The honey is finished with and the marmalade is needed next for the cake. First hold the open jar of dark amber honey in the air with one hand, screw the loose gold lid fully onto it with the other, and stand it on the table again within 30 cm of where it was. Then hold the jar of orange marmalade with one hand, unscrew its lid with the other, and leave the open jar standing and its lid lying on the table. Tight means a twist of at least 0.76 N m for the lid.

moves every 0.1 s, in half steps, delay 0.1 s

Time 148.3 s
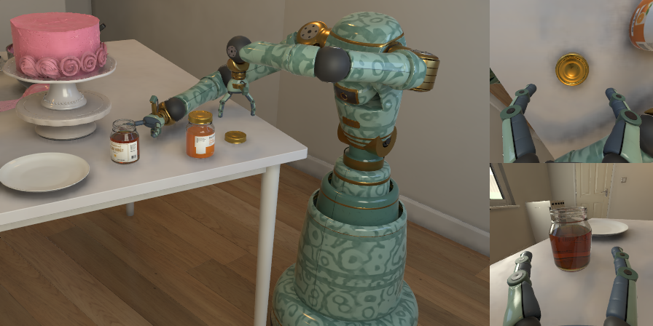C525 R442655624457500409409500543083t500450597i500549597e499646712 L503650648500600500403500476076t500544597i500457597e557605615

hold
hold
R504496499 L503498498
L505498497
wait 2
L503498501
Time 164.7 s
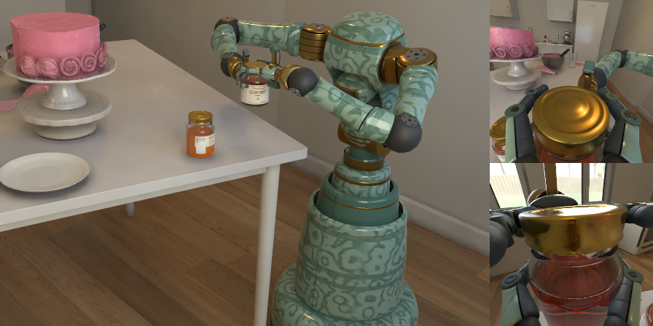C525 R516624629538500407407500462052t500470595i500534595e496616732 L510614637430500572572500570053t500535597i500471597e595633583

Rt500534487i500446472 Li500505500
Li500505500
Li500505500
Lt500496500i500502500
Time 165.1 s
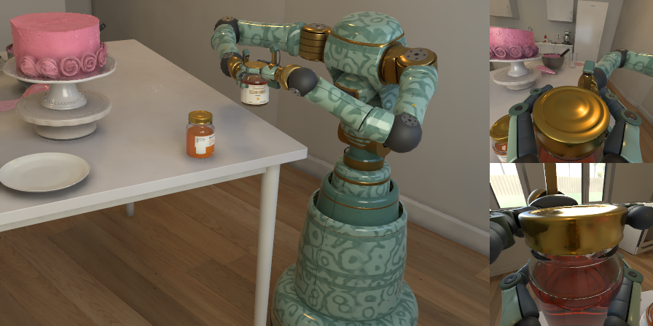C525 R516624629538500407407500462052t500470595i500534595e496616732 L510614637430500572572500570050t500537597i500476597e595633583

Lt500485499i500516496
Lt500471494i500533484
Lt500462485i500543467
Lt500466484i500543464
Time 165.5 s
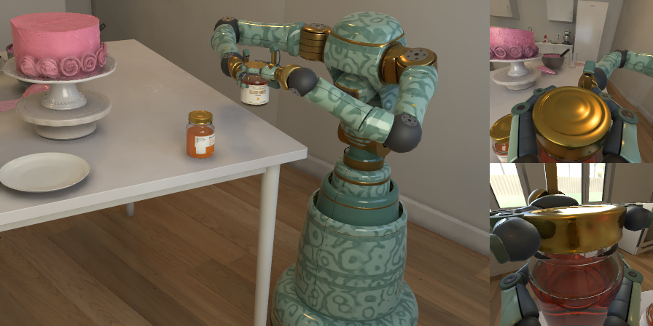C525 R516624629538500407407500462052t500470595i500533595e496616732 L509614637430500572572499570032t500524595i500481595e595633583

Lt500470487i500541467
Li500540470
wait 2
L506500501498506501500
L506500501498510501500
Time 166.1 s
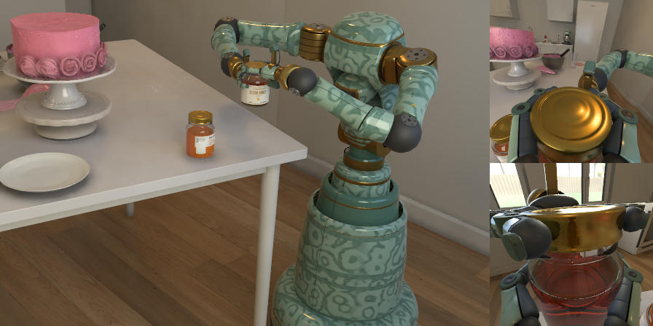C525 R516624629538500407407500462052t500470595i500533595e496616732 L510614637431500573573500569031t500523595i500482594e595634584

L506498501500518500500
L507498503500526500500
L508498502500530500500
L508498502500534500500
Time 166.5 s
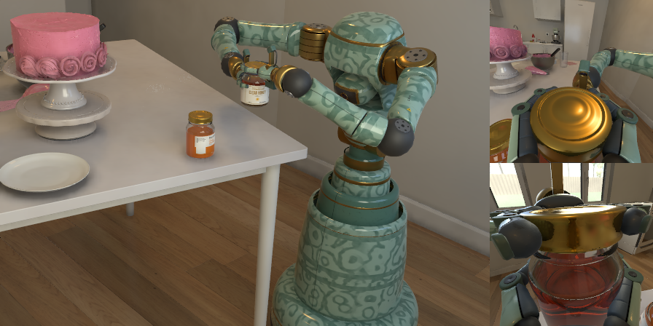C525 R516624629537500407407500463052t500470595i500533595e496617732 L510614637443500582582500557030t500523595i500482594e591638587

L508498502501534502500
L510498500501534502500
L512498499500536500500
L512498499498536501500
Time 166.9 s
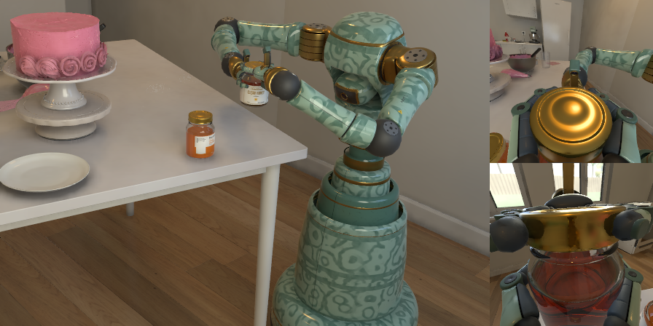C525 R516624629536500407407500464052t500470595i500533595e496617732 L511614638464499593593500536030t500523595i500482594e585639590

L510498500498538501500
R504498502 L510500500500538500500
L510500498500536500500
L510498498498534501500
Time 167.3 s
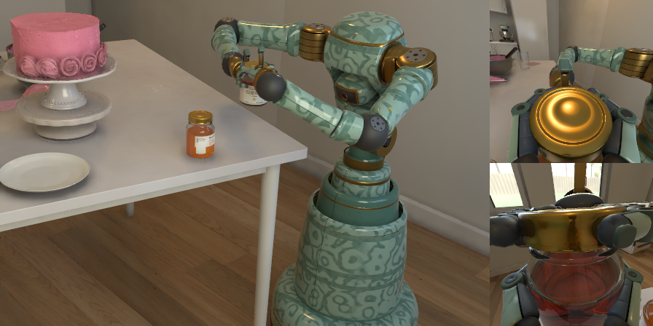C525 R515624629535501406406500465052t500470595i500533595e496617732 L512614639485499599599500515029t500522595i500482594e578637594

L510498498498528501500
L510498498498522501500
hold
hold
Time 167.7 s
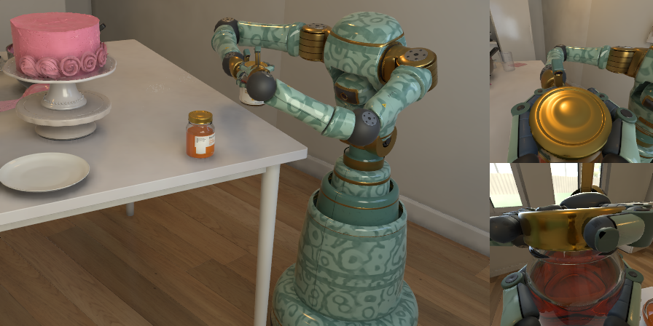C525 R515624629534501406406500466051t500470595i500533595e496617732 L513614639496500600600500504029t500522595i500482594e575636596

hold
L505498494t500485496i500524490
L506498491t500499500i500501500
L506498491t500502500i500499501
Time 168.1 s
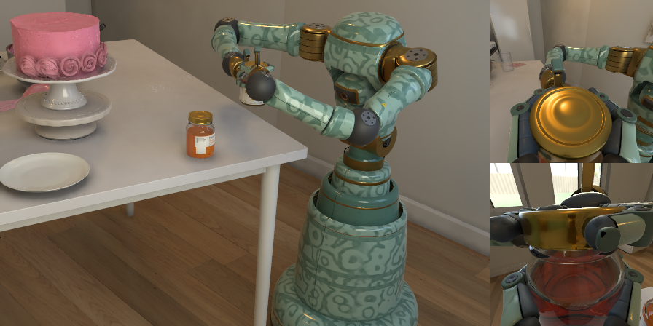C525 R515624628535501406406500465051t500470595i500533595e496617732 L513614638497500600600500503033t500524596i500480594e574635596

L506498491t500502499i500498500
L504498492t500507500i500492501
L504498492t500519500i500476501
Lt500525499i500469499
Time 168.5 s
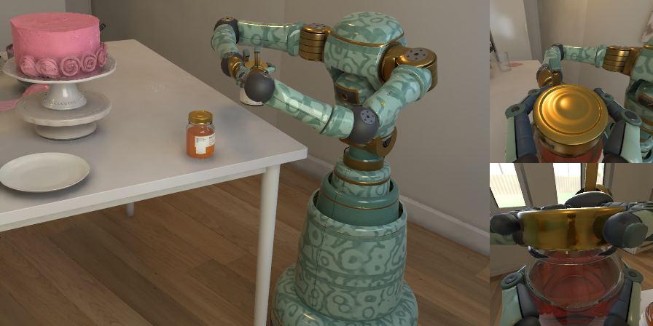C525 R516624629537500407407500463051t500470595i500532595e496616732 L513614637499500600600500501056t500535596i500468597e574635596

L505498497t500516500i500479499
L504498495t500505500i500494499
L504498495i500503501
L504498492t500498501
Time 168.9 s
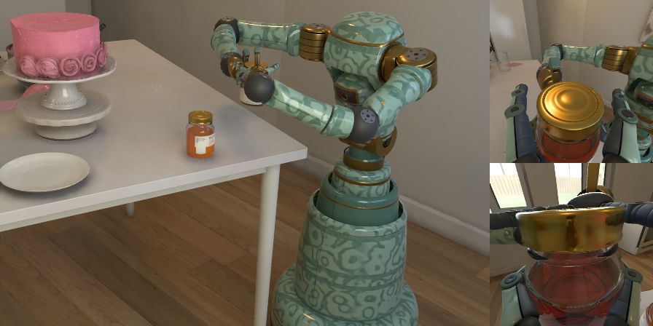C525 R516624629538500407407500462051t500470595i500532595e496616732 L514614636500500600600500500083t500551596i500449596e574634596

L504498485
L503498473
L501498463
R501500502 L502496457
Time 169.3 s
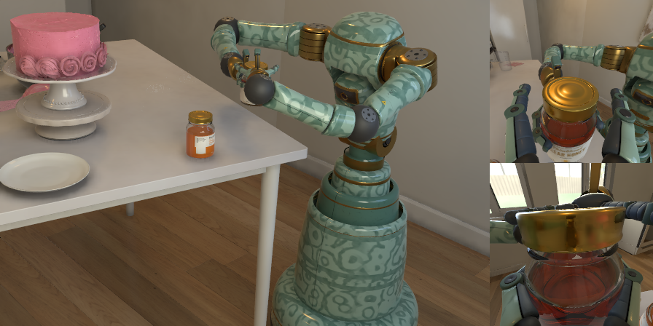C525 R516624629538500407407500462051t500470595i500532595e496616732 L513614630499500600600500501083t500550597i500450597e574633596

R497506507 L503490459500498500500
R483518517501502502500 L502484464500492500500
R466528528501504502500 L502480472500488500500
R449532535500506500500 L500482483500486500500
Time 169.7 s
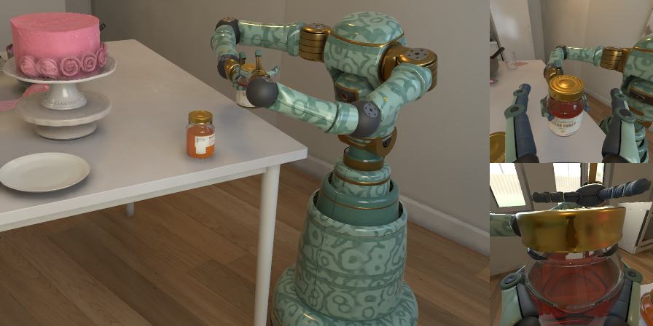C525 R511628632536500407407500464051t500469595i500532595e498617735 L513611622494500600600500506083t500550597i500450597e575630594

R434534538500508500500 L499490488501486502500e512494489
R423532536501510502500 L499500491501486502500
R418526530501510502500 L499506491500486500500
R417524521502512499500 L498510494500486500500
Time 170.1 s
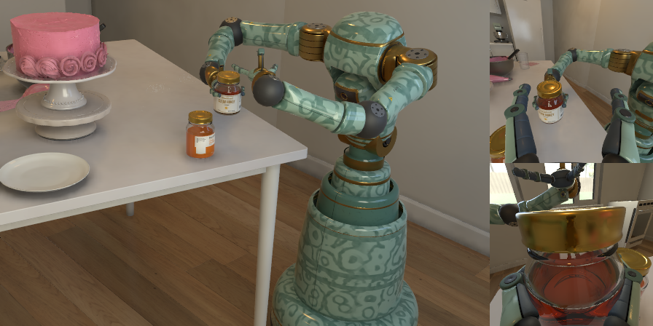C525 R494636640530500405405500470051t500469595i500532595e500619739 L512610620484500599599500516083t500550597i500450597e578630592

R415522515500512500500 L498512494500486500500
R412520507500514500500 L498514494500486500500
R412522500501516502500 L498516494500486500500
R414522492501516502500 L498516494500488500500
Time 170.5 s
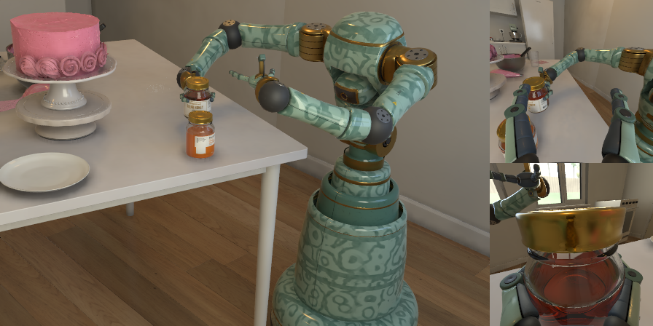C525 R476641641521500402402500479051t500469595i500531595e499620737 L511613618474500597597500526083t500550597i500450597e580632590

R415522486500516500500 L499518496500488500500
R416522480500518500500 L498520497500488500500
R418524476501520502500 L501522497500486500500
R426528474500524500500 L501524497500486500500
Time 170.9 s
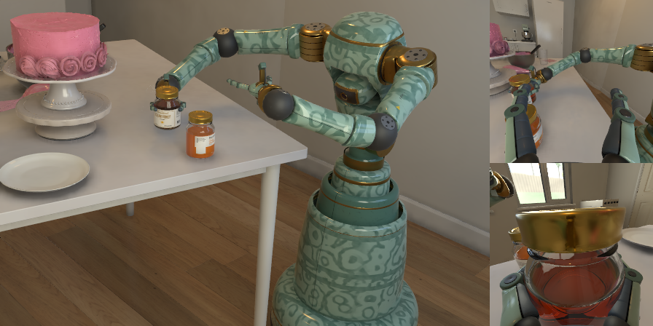C525 R454647637507500400400500493051t500469595i500531595e494625722 L509619617464500593593500536083t500550597i500450597e585637589

R437532473500524500500 L501526497500486500500
R459530480501520502500 L502522499498490501500
R478526486501516502500 L503514501498494501500
R491516494 L503506501500496500500
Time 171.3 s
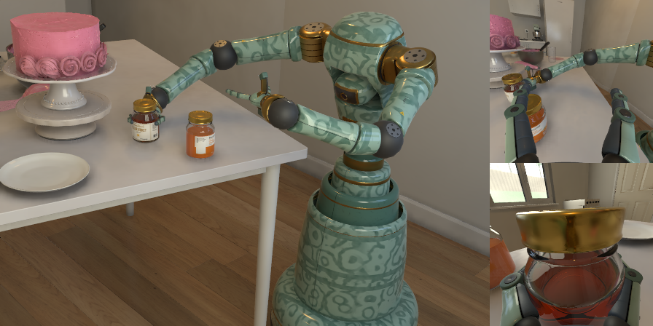C525 R444655632492500400400499508051t500469595i500531595e493630712 L509624617457500590590500543083t500550597i500450597e588640589

R502506499502504499500
R504502499
hold
hold
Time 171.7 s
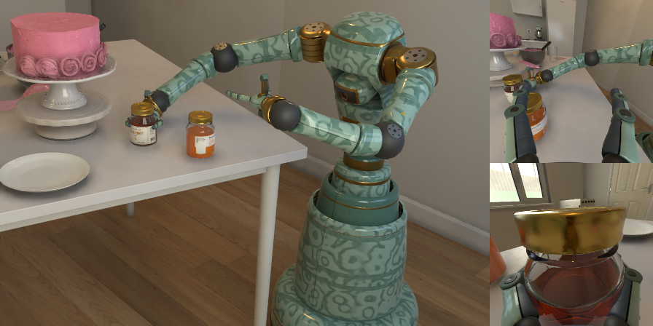C525 R443655632490500400400500510051t500469595i500531595e494631712 L509624617456500590590500544083t500550597i500450597e588640589

Rt500535486i500447473
hold
hold
hold
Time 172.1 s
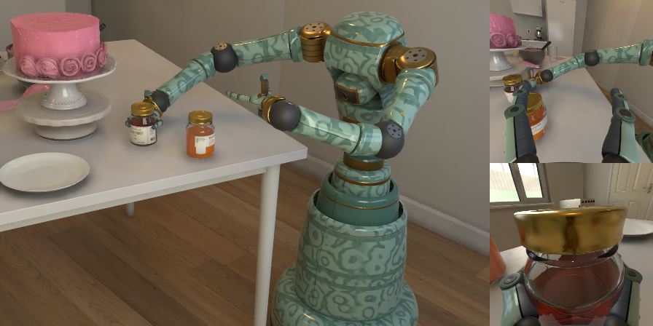C525 R443655632490500400400500510051t500469595i500531595e494631712 L509624617456500590590500544083t500550597i500450597e588640589

hold
R504502502500500500500t500520496i500468493
R505502504t500500501i500498500
R506502505t500499500i500503500
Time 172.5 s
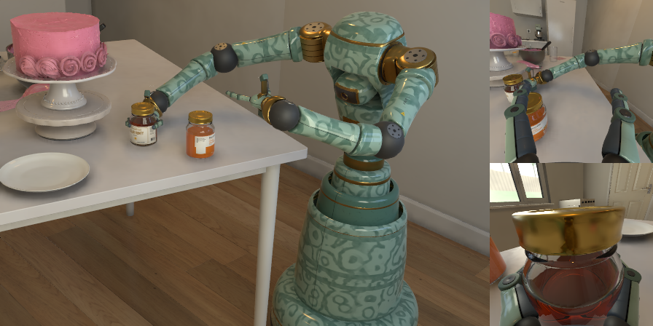C525 R443656632490500401401500510054t500467595i500531595e494631712 L509624617456500590590500544083t500550597i500450597e588640589

R506502505t500498500i500504500
R505500504t500493500i500509501
R503498505t500483500i500518500
R503496505t500485501i500518499
